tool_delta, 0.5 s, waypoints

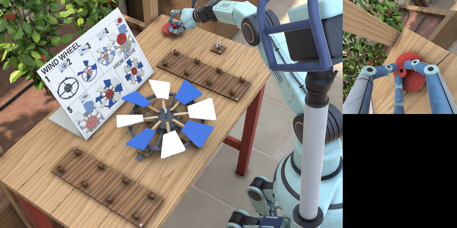R -19 1118 1519, -70 57 42, 49 82 -30, 21, tips 0 -15 143, 19 8 145, -19 7 145. Base. Camera 1157, -2 75 66, 100 2 0

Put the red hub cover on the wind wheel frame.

R483442448500498498485t500500500i491498497m509498496
